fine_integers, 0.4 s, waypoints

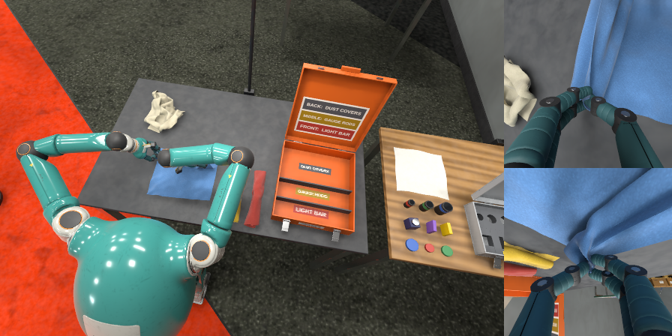R 513 -100 67, 49 -40 -77, 62 79 -1, 0, tips 0 -7 142, 12 12 145, -12 8 144. L 503 123 67, 36 -29 -89, -93 -21 -31, 0, tips 0 1 145, 12 -2 146, -12 -6 147. Base. Camera -39 -367 1124, 46 3 -89, 17 -99 5
51340,-10014,6678,8065,23402,-3052,0,0,-672,14242,1152,1200,14520,-1152,781,14437,50328,12290,6666,-23230,19612,-7429,0,0,131,14495,1151,-179,14554,-1152,-578,14709,0,0,0

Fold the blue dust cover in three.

50716,-9990,5987,8039,23268,-3128,0,0,1378,12989,1152,-678,13612,-1152,-914,13575,49714,12328,5872,-22917,19625,-7548,59,0,-2701,12513,1152,1827,13369,-1152,1806,13388,-2,-12,0
